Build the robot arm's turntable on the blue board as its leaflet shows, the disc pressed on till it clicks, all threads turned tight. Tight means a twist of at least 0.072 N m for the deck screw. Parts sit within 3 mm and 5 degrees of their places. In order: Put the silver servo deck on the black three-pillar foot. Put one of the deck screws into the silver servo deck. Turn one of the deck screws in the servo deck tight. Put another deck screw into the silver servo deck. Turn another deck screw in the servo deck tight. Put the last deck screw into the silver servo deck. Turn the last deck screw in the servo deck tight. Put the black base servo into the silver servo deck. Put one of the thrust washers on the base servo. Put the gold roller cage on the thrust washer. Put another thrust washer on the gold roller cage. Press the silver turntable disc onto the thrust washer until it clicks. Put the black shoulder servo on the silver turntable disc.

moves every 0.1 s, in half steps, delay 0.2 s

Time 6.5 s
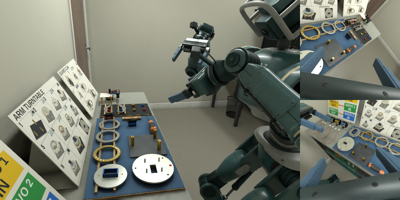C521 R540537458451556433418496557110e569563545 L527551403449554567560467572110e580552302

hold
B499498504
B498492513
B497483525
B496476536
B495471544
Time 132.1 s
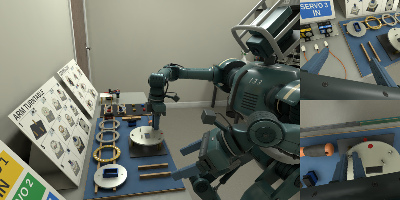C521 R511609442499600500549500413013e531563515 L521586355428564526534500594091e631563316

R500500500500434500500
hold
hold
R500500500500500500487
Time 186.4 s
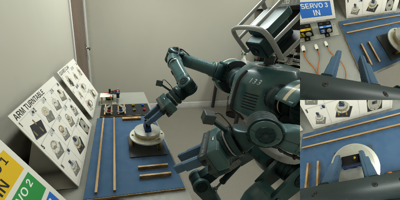C521 R500594429426566487483501599039e534540510 L521586355428564526534500594038e631563316

R500506500500500500509
hold
hold
hold
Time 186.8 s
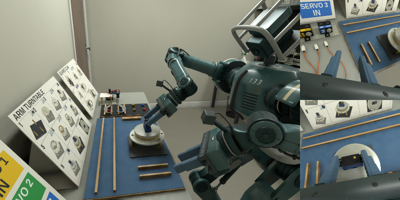C521 R500594429426565487483501599048e534540509 L521586355428564526534500594038e631563316

hold
R499488504500498498500
R499474510
R496466530498494500500
R495470550500490500522e513484569
R493480575500486500500e521490596
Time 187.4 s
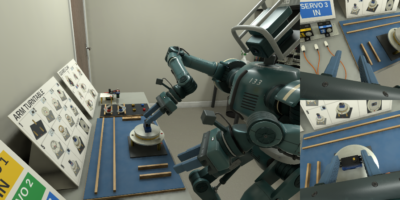C521 R500591430426566486482500598048e534539511 L521586355428564526534500594038e631563316

R494492589500482500500e530504617
R494498597500482502500e541514622
R493500599500482502500e553520623
R493500599500482500500e564526620
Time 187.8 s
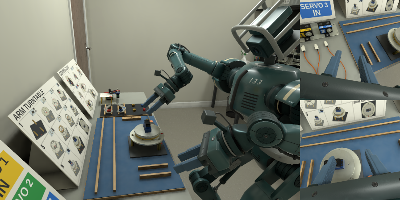C521 R499587447428566477470501595070e541539538 L521586355428564526534500594038e631563316

R491500599500480500500e574530612
R491498599500480500500e583536604
R493498601500482500500e590536593
R493498599500482502500
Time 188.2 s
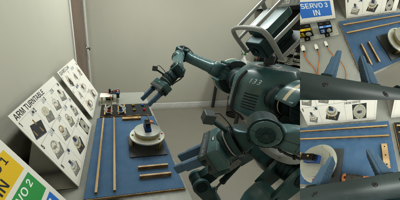C521 R497587466431565468458500591070e552543557 L521586355428564526534500594038e631563316

R491500599500482502500
R491500599500482502500
R493500593500482500500
R494498579502484500500
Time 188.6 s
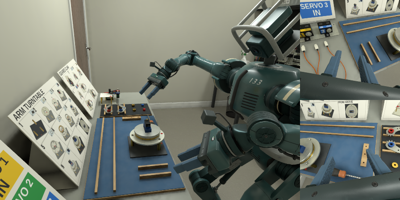C521 R495586488436565458446501584070e572552575 L521586355428564526534500594038e631563316

R497500561502488500500
R498502532
R499500510500498500500
hold
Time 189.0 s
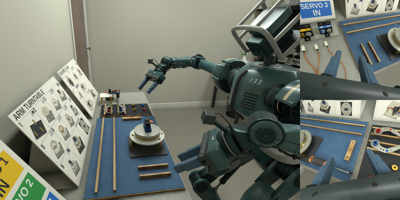C521 R494586505441564451437501577070e584559580 L521586355428564526534500594038e631563316

hold
hold
hold
hold
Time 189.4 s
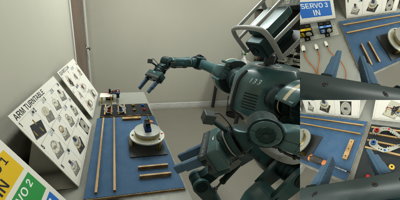C521 R494586506442564451436501577070e585559581 L521586355428564526534500594038e631563316

hold
hold
hold
hold
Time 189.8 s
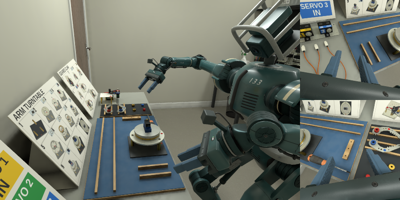C521 R494586506442564451436501577070e585559581 L521586355428564526534500594038e631563316

hold
hold
hold
hold
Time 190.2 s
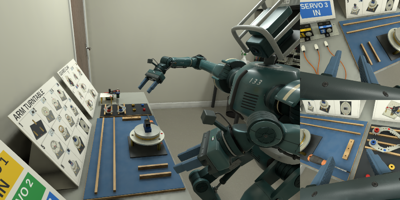C521 R494586506442564451436501577070e585559581 L521586355428564526534500594038e631563316

done
